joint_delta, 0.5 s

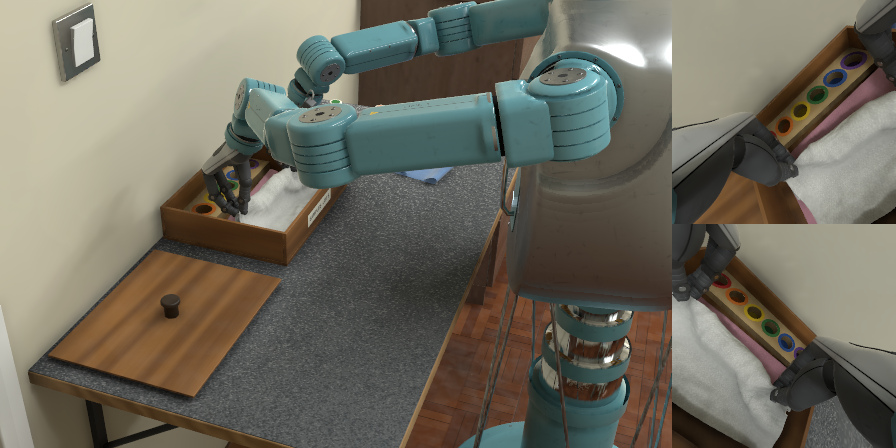R joints 75 20 -77 75 47 -74 56, 595 -97 56, -21 0 -98, 98 -1 -21, 0, tips 14 37 125, 17 50 125, 4 51 125. L joints 85 16 -91 66 59 -66 58, 614 81 58, -22 0 -98, -98 1 22, 0, tips 15 -37 125, 18 -50 125, 5 -47 125. Torso joints 277. Base. Camera -9 1256 845, 30 -80 -53, -93 -36 1

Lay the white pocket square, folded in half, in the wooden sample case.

R498471503427518519460500t503521493i502487495m501494497 L484465507415519520448500t502479492i501514494m499504498 B500500500
